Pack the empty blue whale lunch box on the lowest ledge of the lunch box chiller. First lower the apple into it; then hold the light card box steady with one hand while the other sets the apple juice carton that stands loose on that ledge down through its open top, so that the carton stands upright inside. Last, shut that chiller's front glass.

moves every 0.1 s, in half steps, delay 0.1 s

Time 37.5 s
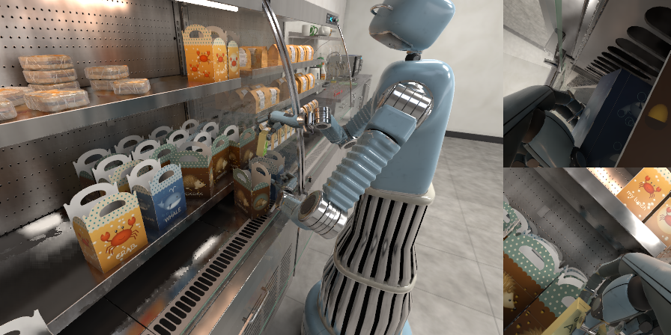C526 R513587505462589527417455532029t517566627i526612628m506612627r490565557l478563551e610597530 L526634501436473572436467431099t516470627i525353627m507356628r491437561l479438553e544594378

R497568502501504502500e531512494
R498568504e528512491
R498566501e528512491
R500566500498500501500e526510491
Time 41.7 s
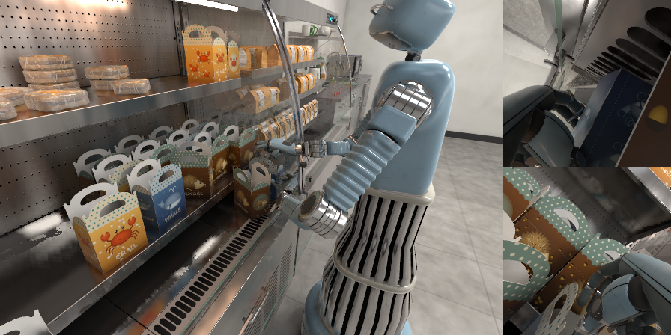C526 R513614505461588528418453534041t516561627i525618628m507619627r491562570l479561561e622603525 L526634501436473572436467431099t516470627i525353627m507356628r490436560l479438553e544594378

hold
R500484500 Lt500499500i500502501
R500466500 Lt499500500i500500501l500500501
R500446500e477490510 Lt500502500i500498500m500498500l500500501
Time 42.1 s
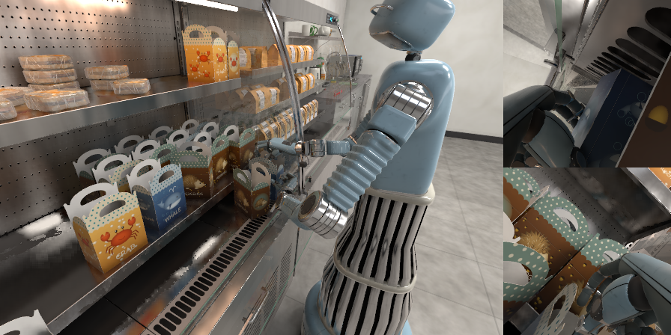C526 R513613505461588528418453534041t516561627i525618628m507619627r490563572l479561563e622603525 L526634501436473572436467431099t516470627i525353627m507356628r490436560l479438553e544594378

R500430497e468488511 L503498498t500504500i500496500m500495500l500500499
R507422487e464492499 L513494490t500504500i500493500m500490500r500500502l501500502
R515424471e461500485 L523486480t500504500
R526444442e463510465 L533480470t500502500i500498500r501503506l502503505
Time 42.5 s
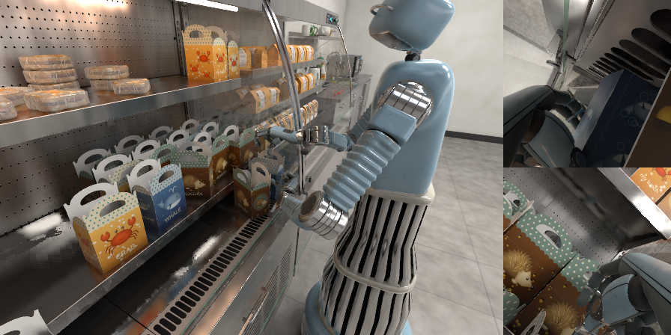C526 R513598504461588528418453534041t516561627i525618628m507619627r490563572l479561563e616601527 L527633500436473572436467431108t516474627i525348627m507351628r490436560l478438553e545594377

R535468421e468520444 L538478461r500502506l501502505
R540478411e472522433 L544472446502500499500r500500503l501500503
R542482410e475520428 L546466432502500496500r500500503l501500502
R538484415e475516428 L542466423503498488500r500500503l501500502
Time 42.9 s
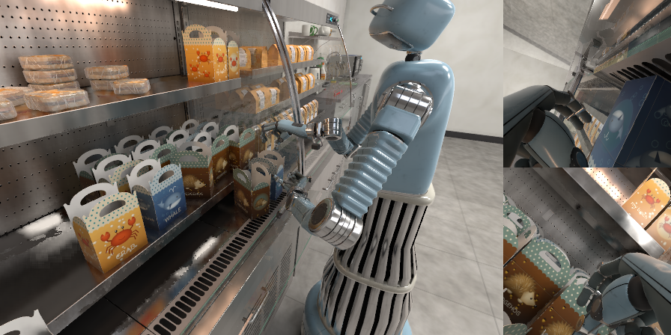C526 R520589489461588528419453534041t516561627i525618628m507619627r490563572l479561563e609604516 L535628492436474572436467431108t516476627i525346627m507346628r491438567l479440559e550592366

R534486426e479512433 L532470420503496478500r500501504l501500502
R526490442e484508447 L524474426503494470500r500500503l501499502
R518494461e489504463 L516478432505492466500r500499502l501499502
R508496481e495500481 L514480436505490464500
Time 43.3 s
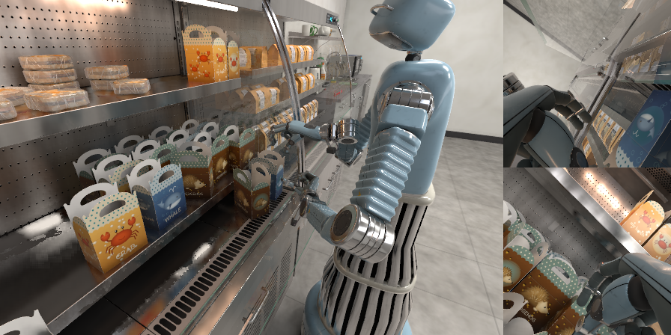C526 R528586473461588528419453534041t516561627i525618628m507619627r490563572l479561563e605607503 L543622474430484570434477429108t516476627i525346627m507346628r491438570l479440561e557584350

L511480436505490464500
L511482436505492464500e514448456
L513482437503492465500e510446460
L513482437503492465500
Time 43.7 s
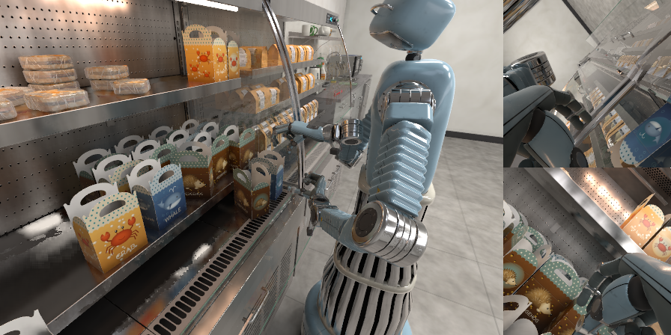C526 R529586471461588528419453534041t516561627i525618628m507619627r490563572l479561563e605607501 L545619460424502565435498424108t516476627i525346627m507346628r491437572l480439563e562574339

R503500500 L511486439502492463500
L512490440502492463500
L514494442501490464500
L514500442499490466500
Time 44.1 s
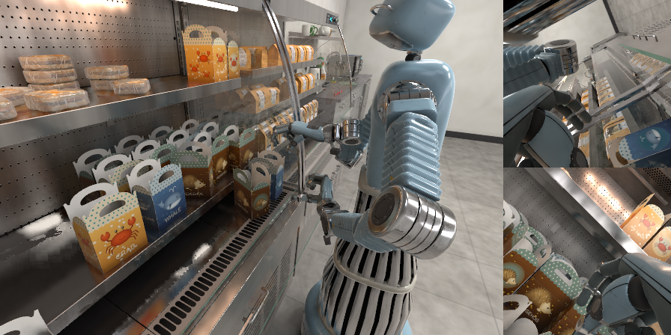C526 R529586471461588528419453534041t516561627i525618628m507619627r490563572l479561563e605607501 L548616446424523561442517420108t516476627i525346627m507346628r491437572l480439563e564561332

L513506445496492465500
L514512449495494464500
L515516451495494464500
L515522451493492465500
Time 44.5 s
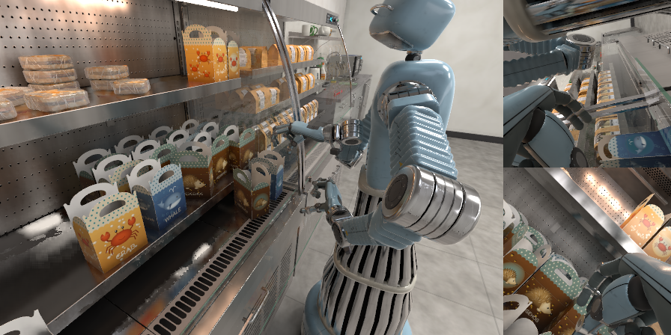C526 R529586471461588528418453534041t516561627i525618628m507619627r490563572l479561563e605607501 L552619433430545555453529417108t516476627i525346627m507346628r491437572l480439563e564551328

L516528455492494466500
L516532458489494466500
L515536461489496466500
L516542462488496464500
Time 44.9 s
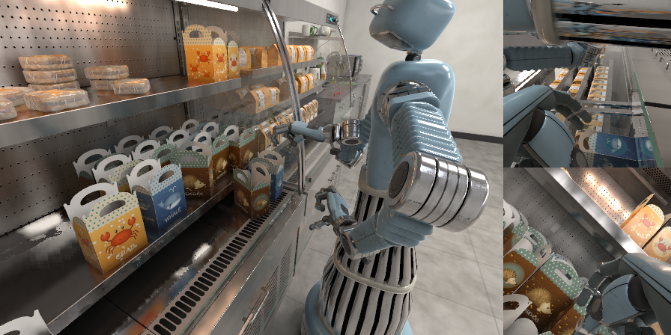C526 R529586471461588528418453534041t516561627i525618628m507619627r490563572l479561563e605607501 L556625423443566548466535412108t516476627i525346627m507346628r491437572l480439563e564545327

L516546465486496465500
L517548467486496465500
L516550468486496465500
L514556469486498465500
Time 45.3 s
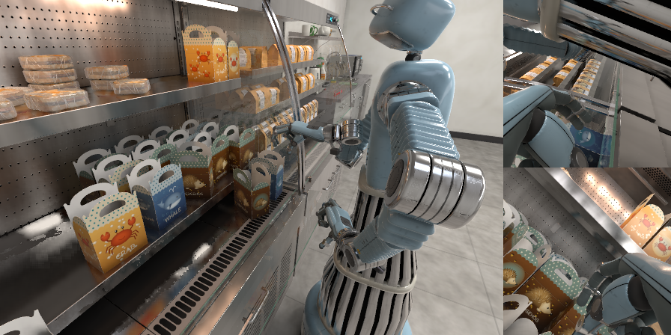C526 R529586471461588528418453534041t516561627i525618628m507619627r490563572l479561563e605607501 L560636414462583540478534408108t516476627i525346627m507346628r491437572l480439563e563545328

L514564469489498466500
L509576473493498468500
R500500500 L507586480495498471500e485566524
L502588489499500476500
